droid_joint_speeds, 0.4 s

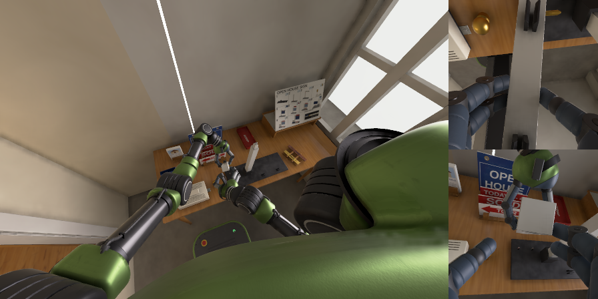R joints -34 -41 141 3 -52 93, 364 -127 1037, 80 -19 -57, 3 -94 35, 60, tips 0 -39 145, 12 38 147, -12 38 147. L joints -31 39 42 55 -89 117, 465 -163 930, -52 -3 -85, -15 -98 13, 26, tips 0 22 144, 12 -21 146, -12 -21 146. Torso joints 732. Base. Camera 98 -25 1723, 50 -18 -85, -34 -94 0

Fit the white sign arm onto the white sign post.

[-0.36, -0.09, 0.06, -0.34, 0.01, 0.45, 0.52, 0.000, 0.000, 0.000, 0.000, 0.000, 0.000, 0.000, 0.000, 0.000, 0.00, 0.00, 0.00, 0.00, 0.00, 0.00, 0.91, 0.000, 0.000, 0.000, 0.000, 0.000, 0.000, 0.000, 0.000, 0.000, 0.000, 0.000, 0.000, 0.000]
